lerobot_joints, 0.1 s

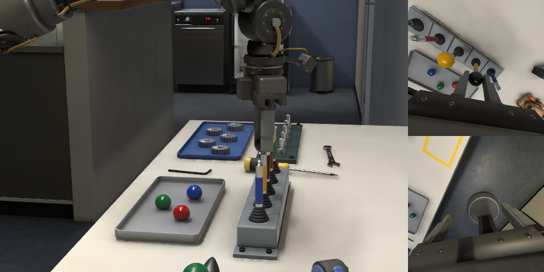R joints 129 -2 -104 94 -71 38 -172, 457 19 272, 0 0 -100, 0 -100 0, 110. L joints -60 139 38 62 -72 34 172, 584 541 163, 0 0 -100, 91 -41 0, 31. Torso joints 666. Camera 1467 -195 456, -80 55 -24, 57 82 -1
{"right_j1.pos": 129.1, "right_j2.pos": -2.4, "right_j3.pos": -104.5, "right_j4.pos": 93.7, "right_j5.pos": -70.8, "right_j6.pos": 37.9, "right_j7.pos": -172.4, "right_grip.pos": 100, "left_j1.pos": -60.3, "left_j2.pos": 138.8, "left_j3.pos": 37.8, "left_j4.pos": 61.7, "left_j5.pos": -72.2, "left_j6.pos": 33.7, "left_j7.pos": 171.6, "left_grip.pos": 28, "t1.pos": 666.1}

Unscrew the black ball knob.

{"right_j1.pos": 129.1, "right_j2.pos": -2.4, "right_j3.pos": -104.5, "right_j4.pos": 93.7, "right_j5.pos": -70.8, "right_j6.pos": 37.9, "right_j7.pos": -172.5, "right_grip.pos": 100, "left_j1.pos": -58.1, "left_j2.pos": 140.0, "left_j3.pos": 31.4, "left_j4.pos": 63.8, "left_j5.pos": -66.7, "left_j6.pos": 37.1, "left_j7.pos": 146.8, "left_grip.pos": 42, "t1.pos": 666.1}
